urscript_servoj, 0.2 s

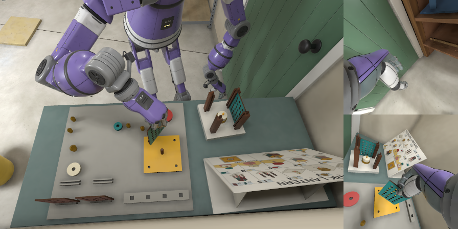R joints 48 55 -7 130 69 -85 7, 433 -220 1033, 6 2 -100, 80 59 5, 0, tips 16 40 125, 24 54 125, 8 52 126, -10 43 56. L joints 31 35 -96 62 -17 -55 158, 168 302 471, -6 -6 -100, -64 -77 8, 40, tips 15 -19 124, 21 -74 125, 4 -74 125, -12 -75 122. Torso joints 450. Base. Camera 682 -299 1572, -41 22 -89, 43 90 2
servoj([0.8354, 0.9682, -0.1226, 2.2720, 1.2122, -1.4895, 0.1203]) # right
rq_move(255) # right
set_thumb([0.016, 0.040, 0.125]) # right
set_index([0.024, 0.054, 0.125]) # right
set_middle([0.008, 0.052, 0.126]) # right
set_ring([-0.010, 0.043, 0.056]) # right
servoj([0.5429, 0.6083, -1.6709, 1.0789, -0.3039, -0.9545, 2.7534]) # left
rq_move(149) # left
set_thumb([0.015, -0.019, 0.124]) # left
set_index([0.021, -0.074, 0.125]) # left
set_middle([0.004, -0.074, 0.125]) # left
set_ring([-0.012, -0.075, 0.122]) # left
set_torso([0.450])
set_base([0.000, 0.000, 0.0000])

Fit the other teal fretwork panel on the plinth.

servoj([1.0273, 0.8501, -0.2820, 2.2509, 1.2484, -1.5604, 0.0850]) # right
set_thumb([0.016, 0.060, 0.117]) # right
set_index([0.022, 0.046, 0.122]) # right
set_middle([0.005, 0.039, 0.118]) # right
servoj([0.5428, 0.6082, -1.6707, 1.0780, -0.3043, -0.9539, 2.7539]) # left
rq_move(148) # left
set_middle([0.004, -0.075, 0.125]) # left
